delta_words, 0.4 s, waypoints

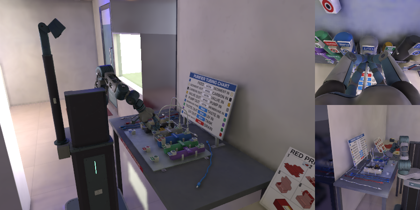R -22 614 1379, 52 84 17, 23 -33 91, 7, tips 0 -11 157, 10 0 156, 0 15 158, -16 0 158. Base. Camera 728, -1 32 95, 100 2 0

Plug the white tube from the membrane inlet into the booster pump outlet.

R right 1 up 2 away 1 tipleft 1 open 10t500491501i509500502m500504499r496500500
